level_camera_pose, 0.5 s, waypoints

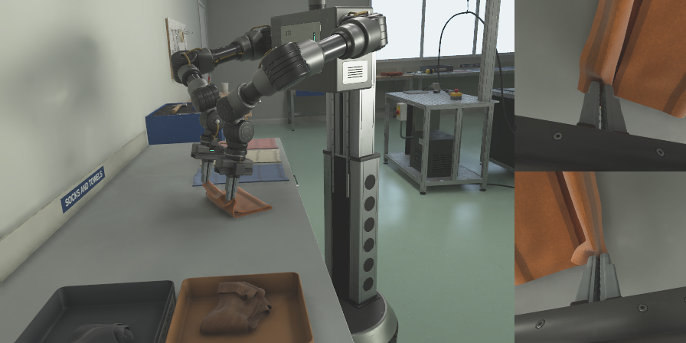R -206 425 1446, -18 98 -10, -86 -21 -47, 4. L -108 436 1275, -18 98 -10, 86 21 47, 5. Base. Camera 1321, -1 27 96, 100 5 0
R449606612482598490414479453004 L473609569482598490586521547005 B500500500

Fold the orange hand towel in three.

R458606617467593482419462455006 L481609573467593482581538544007
